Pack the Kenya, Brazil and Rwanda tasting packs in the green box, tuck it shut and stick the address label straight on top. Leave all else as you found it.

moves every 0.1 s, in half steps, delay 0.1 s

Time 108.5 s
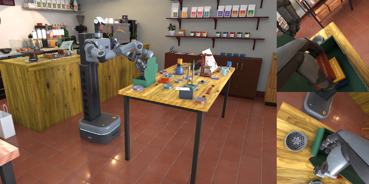C519 R507599735551582473452553570050t517514624i527580625m506580624r484580621e414571733 L511627775500600501547499588080t516501624i528405625m506405625r483405621e479592868

L502562501
L501556503498500499500t502489501r500502500
L502542501
L500526500t501492501i500505501m500504500r500501500
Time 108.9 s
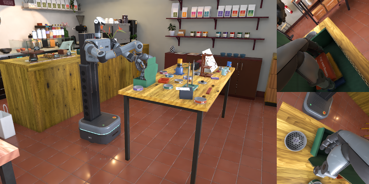C519 R507599735551582473452553570050t517514624i527580625m506580624r484580621e414571733 L511639776500600500547500588080t517502624i528405625m506405625r483405621e476595867

L500510500t499497500i500502500m500501500
Lt499500500i500499500m500499500r500499500
Lt499501500i500498500m500498500r500498500
Lt500501500i500498500m500497500r500497500
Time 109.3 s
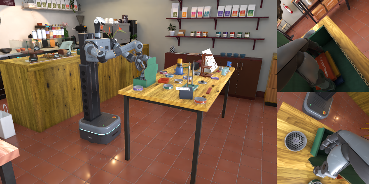C519 R507599735551582473452553570050t517514624i527580625m506580624r484580621e414571733 L511640775500600499547500588083t517504624i528404625m506405624r483404621e476596868

Lt500501500i500498500m500497500r500497500
Lt500503500i500497500m500495501r500496500
Li500497500
Lt500501500
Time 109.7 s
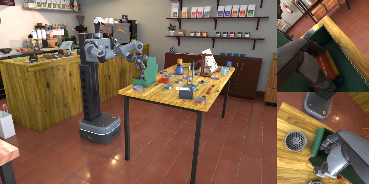C519 R507599735551582473452553570050t517514624i527580625m506580624r484580621e414571733 L511641775500600500547500588090t516507624i528400625m506400625r483400621e476596868

Li500499500r500499500
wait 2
L500480500
L500458500i500501500
L500430500t500501500m500499499r500498500
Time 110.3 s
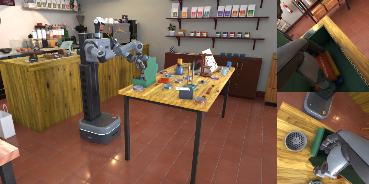C519 R507599735551582473452553570050t517514624i527580625m506580624r484580621e414571733 L511638775500600500547500588091t516506624i529399625m506399625r483400621e477595868

L499412502500502500500t500497500m500501499r500502500
L500414512495518492500t500491500i499506500m500507500r501508500
L505428525494534484500t500488500i499511500m500512500r501511500
L514438538493544478500t500490499m500512500r501512500
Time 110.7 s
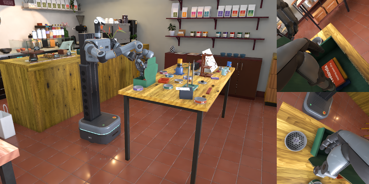C519 R507599735551582473452553570050t517514624i527580625m506580624r484580621e414571733 L512621777504600498555499584081t517501624i528404625m506403625r483404621e481589870

L518440545494546477500t500489500i499509499m500512500r501512500
L523444549498548475500t500495500i499509499m500511500r501510500
L529444547499548473500t500494500i499508499m500505500r500505500
L534442544501546472500m500504500r500503500
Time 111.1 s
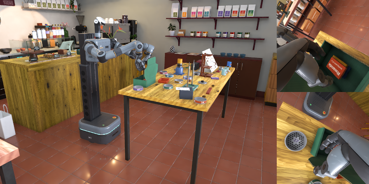C519 R507599735551582473452553570050t517514624i527580625m506580624r484580621e414571733 L517608786521597489579490560056t517490624i527416625m506418625r484418621e485583874

L537444539503544473500i500501500m500501500
L545456537504544472500t501493500i500503501m500503500
L556472539506544468500t500499500i500501500m500501500e516454515
L566488538507542467500i500501500e517450521
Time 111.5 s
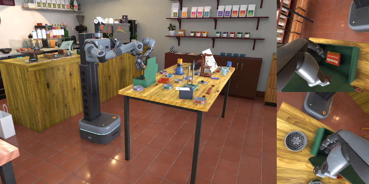C519 R507599735551582473452553570050t517514624i527580625m506580624r484580621e414571733 L527598795536591481591471530048t517485623i527420625m506420625r484419621e489574877

L566500534509540468500
L557510526509534472500
L545510515507526478500
L526506508504514486500
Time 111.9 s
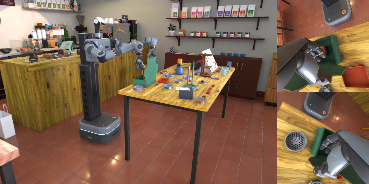C519 R507599735551582473452553570050t517514624i527580625m506580624r484580621e414571733 L541598801549583473586449501049t517486623i527420624m506420625r484419621e490568879

hold
hold
hold
R520508494 L510520495
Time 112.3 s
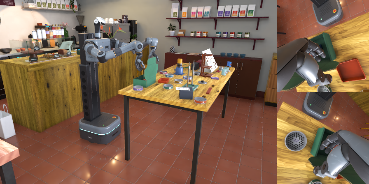C519 R507599735551582473452553570050t517514624i527580625m506580624r484580621e414571733 L542599801551582473585447499049t517486623i527420624m506420625r484419621e490568879

R539518487500502500500 L522542493
R535530490 L520550492
R519538496501504498500t500503500i500497500m500498500r500497500 L510544495498496503500
R505528503508514495500t500505500i500495500m500495500r500495500 L499526494490486505500
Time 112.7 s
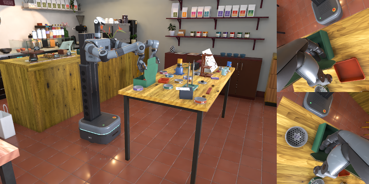C519 R513603733550582473452553570050t517514624i527580625m506580624r484580621e419571737 L546607800550582473585448499049t517486623i527420624m506420625r484419621e489570876

R501512510515524491500r500495500 L490508493483474508500
R497500512519530489500t500504500i500495500m500496500r500495500 L486500496479468510500
R494498513519532489500t500504500i500495500m500496500r500495500 L488498497479468510500
R494496513519532489500t500504500i500495500m500496500r500495500 L487498498479466510500
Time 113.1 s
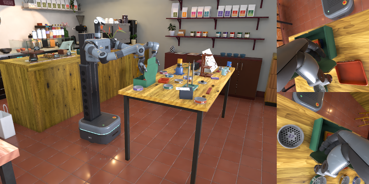C519 R513606735550582473470546583039t517519624i526574625m506575624r485574621e415576735 L544609799550582473586454522049t517486623i527420624m506420625r484419621e488576881

R492496512519532489500t500499500i500495500m500496500r500499500 L484496499478466512500
R491494513520534487500i500495500m500496500 L482494498478468512500
R490494515520534487500i500495500m500496500 L482496495479468510500
R490494515520532487500i500495500m500496500 L482496495477468509500
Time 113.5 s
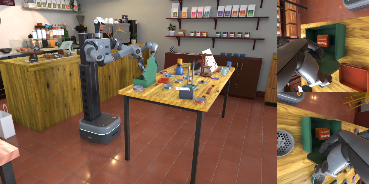C519 R512605738550582472495535594035t516517624i525568625m506570624r485574621e408583733 L541608798550582473580467550051t516488623i527420624m506420625r484419621e486583888

R492494516520532484500i500495500m500496500 L482496495476466508500
R495494516518534483500i500495500m500496500 L481496492476466508500t501497500r500501500
R496496517518534483500i500495500m500496500 L480496490476468508500
R496496517518532483500i500495500m500496500 L480496490475468505500
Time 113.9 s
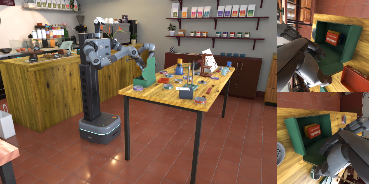C519 R510604741552580471522520596031t516516624i525562625m506565624r485574621e400591732 L537607797552581472566482573052t516488623i527420624m506420625r484419621e481590894

R497498519516530482500i499495500m500496500 L480500487475470502500t502496500
R496506521513524484500i499494500m500496500 L479506489480478501500
R493512522508518488500i499494500m500496500 L479514489488486500500
R494516520503512492500i499495500m500496500 L479518489494490498500t502496501
